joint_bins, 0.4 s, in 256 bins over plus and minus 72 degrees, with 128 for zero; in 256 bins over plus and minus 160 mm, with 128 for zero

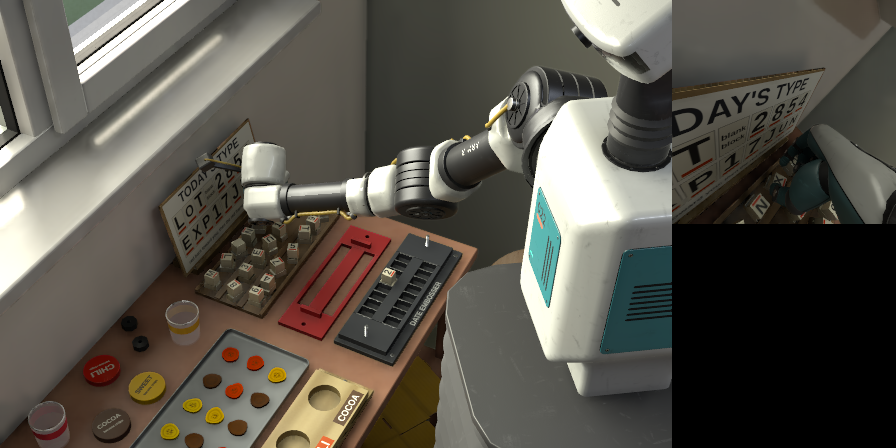R joints 18 35 47 -5 -60 96, 385 -663 57, 14 -3 -99, -18 -98 0, 14, tips 15 26 124, 15 67 126, 7 43 74, -10 40 66, -22 39 59. Torso joints 411. Base. Camera 376 746 1275, -8 -74 -67, -99 11 -1

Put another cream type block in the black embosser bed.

127 128 130 128 127 128 36 128 128 128 128 128 128 128 128 128 128 128 128 128 128 128 128 128 128 128
